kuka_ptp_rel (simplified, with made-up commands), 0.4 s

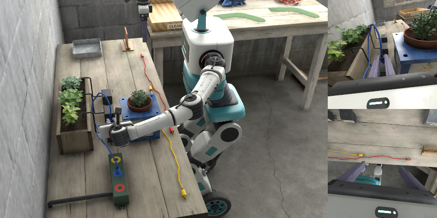R joints 145 38 -106 106 -44 98 -115, 340 -154 247, 0 0 -100, 0 -100 0, 128. L joints 89 64 -99 48 -18 93 -100, 524 383 97, 16 -90 -41, -99 -17 0, 15. Torso joints 280. Base. Camera 453 1663 1084, -10 -80 -59, -99 12 1

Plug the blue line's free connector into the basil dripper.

L: PTP_REL {A1 -2.35, A2 -0.69, A3 0.30, A4 -1.53, A5 1.15, A6 0.27, A7 -2.00}
L: GRIP(0.0)
